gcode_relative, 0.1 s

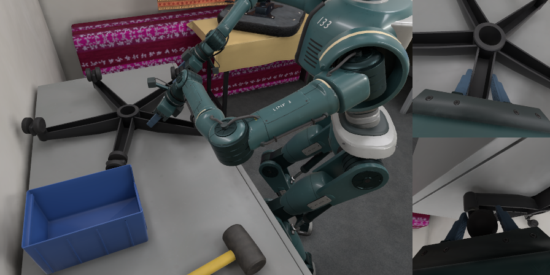R 579 -131 851, 69 16 -70, -24 97 -2, 63. L 590 112 827, 63 -4 -78, -6 -100 0, 40. Base. Camera 259 849 1436, 15 -74 -66, -98 -20 0

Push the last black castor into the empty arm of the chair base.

T1 G91 G1 X-0.3 Y-0.1 Z0.6
T2 G91 G1 X0.0 Y0.0 Z0.0 A0.0 B0.0 C0.0 S31.0
